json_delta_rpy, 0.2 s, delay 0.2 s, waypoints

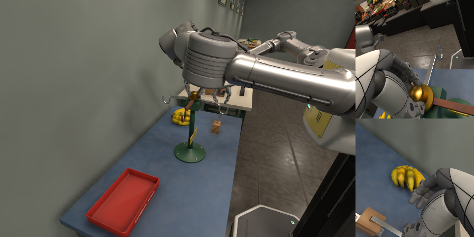R 492 -344 190, 0 0 -100, 100 -1 0, 36, tips 14 25 134, 26 77 135, 7 77 135, -10 43 71. L 582 -25 337, 0 1 -100, 76 65 1, 25, tips 15 -30 134, 26 -71 135, 7 -71 135, -11 -43 68. Base. Camera 388 704 616, 30 -82 -48, -93 -36 3

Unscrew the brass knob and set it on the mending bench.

{"right": {"position": {"x": -0.1, "y": 0.1, "z": -0.2}, "rotation": {"roll": -0.1, "pitch": 0.0, "yaw": 0.4}, "thumb": {"thumb_x": -0.2, "thumb_y": 0.2, "thumb_z": 0.1}, "index": {"index_x": 0.1, "index_y": 0.2, "index_z": 0.0}, "middle": {"middle_x": 0.0, "middle_y": 0.2, "middle_z": 0.1}, "ring": {"ring_x": 0.0, "ring_y": 0.0, "ring_z": -0.9}}, "left": {"position": {"x": 1.1, "y": 2.6, "z": 0.0}, "rotation": {"roll": -0.4, "pitch": -0.4, "yaw": 50.2}, "grip": 0.10, "thumb": {"thumb_x": 1.7, "thumb_y": -21.3, "thumb_z": -6.6}, "index": {"index_x": -1.9, "index_y": 11.1, "index_z": -3.0}, "middle": {"middle_x": -0.2, "middle_y": 11.0, "middle_z": -3.8}, "ring": {"ring_x": 0.0, "ring_y": -1.0, "ring_z": -4.2}}, "base": {"forward": 0.0, "left": -0.5, "turn_left": 0.0}}
